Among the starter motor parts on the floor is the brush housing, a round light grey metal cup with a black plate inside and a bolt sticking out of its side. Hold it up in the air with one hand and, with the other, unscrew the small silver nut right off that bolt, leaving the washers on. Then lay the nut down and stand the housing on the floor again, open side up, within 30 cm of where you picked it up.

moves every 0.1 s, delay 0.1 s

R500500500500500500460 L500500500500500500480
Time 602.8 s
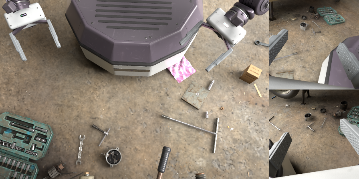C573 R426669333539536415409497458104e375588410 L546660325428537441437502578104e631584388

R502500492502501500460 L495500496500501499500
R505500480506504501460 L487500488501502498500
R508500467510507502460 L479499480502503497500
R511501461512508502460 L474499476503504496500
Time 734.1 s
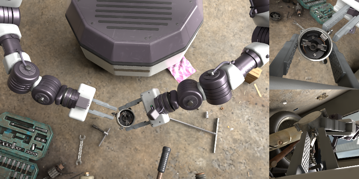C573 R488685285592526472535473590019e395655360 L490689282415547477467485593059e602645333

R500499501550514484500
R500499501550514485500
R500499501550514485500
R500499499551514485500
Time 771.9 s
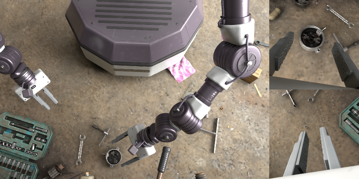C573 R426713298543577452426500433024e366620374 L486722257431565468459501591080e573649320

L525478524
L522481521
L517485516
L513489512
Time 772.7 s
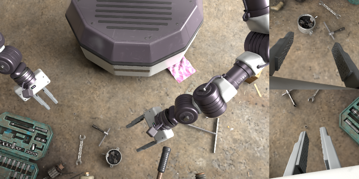C573 R426713298543577452426500433024e366620374 L499711269431565469459500591080e596645328

hold
hold
hold
hold
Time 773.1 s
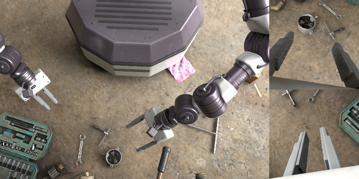C573 R426713298543577452426500433024e366620374 L499711269431565469459500591080e595645328

hold
hold
hold
hold
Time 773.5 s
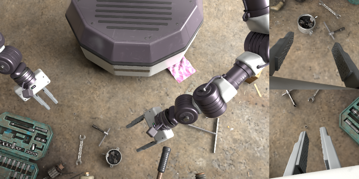C573 R426713298543577452426500433024e366620374 L499711269431565469459500591080e595645328

done
